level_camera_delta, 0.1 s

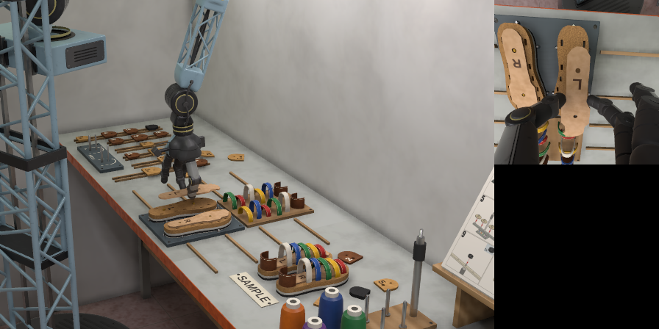R -171 933 2186, 4 100 3, -48 -1 88, 37, tips 0 -32 176, 30 101 173, 0 28 178, -30 100 173. Base. Camera 1020, 0 36 93, 100 -1 0

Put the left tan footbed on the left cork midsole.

R485516480500500500485t500504499i500500500m500493498r500501500 B500500500
